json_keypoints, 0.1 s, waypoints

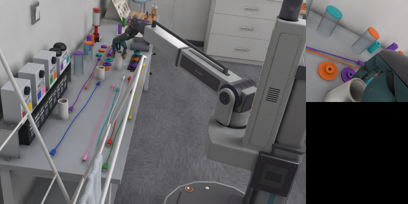R 774 -426 101, -1 -1 -100, 98 -22 -1, 42, tips 15 16 122, 21 73 123, 4 74 123, -12 67 120, -28 69 108. Base. Camera 61 1417 874, 22 -85 -48, -95 -30 10
{"arm": {"points": [774.9, -425.0, 221.0, 743.8, -419.0, 101.1, 804.4, -432.5, 100.8], "thumb": [15.4, 16.3, 121.9], "index": [21.1, 73.3, 123.3], "middle": [4.2, 73.6, 123.2], "ring": [-12.3, 67.2, 119.8], "little": [-28.1, 69.2, 107.8]}, "base": [0.0, 0.0, 0.000]}

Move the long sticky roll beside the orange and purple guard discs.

{"arm": {"points": [774.8, -425.1, 221.2, 734.1, -416.8, 101.5, 813.7, -434.5, 101.0], "thumb": [15.4, 7.3, 121.9], "index": [21.1, 85.3, 123.3], "middle": [4.2, 85.6, 123.2], "ring": [-12.3, 81.2, 119.8], "little": [-28.1, 85.2, 105.8]}, "base": [0.0, 0.3, 0.000]}
